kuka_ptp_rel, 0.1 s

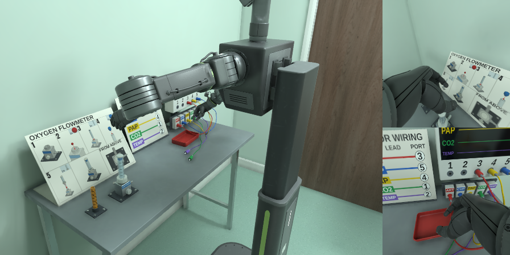R joints 28 63 -60 102 39 -28 90, 495 -247 140, 9 63 -78, 91 -37 -20, 15, tips 13 20 105, 13 59 105, 5 36 62, -8 34 55, -18 33 50. L joints 69 87 -95 142 14 -75 152, 434 330 311, 58 -27 -77, -42 -91 0, 21, tips 13 -16 104, 13 -63 106, 5 -36 62, -8 -34 55, -18 -33 50. Torso joints 885. Base. Camera -386 964 736, 55 -73 -40, -80 -61 1

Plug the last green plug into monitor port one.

R: PTP_REL {A1 1.00, A2 -0.98, A3 -3.12, A4 -0.43, A5 1.15, A6 2.96, A7 -5.31}
R: GRIP(14.4)
L: GRIP(21.1)
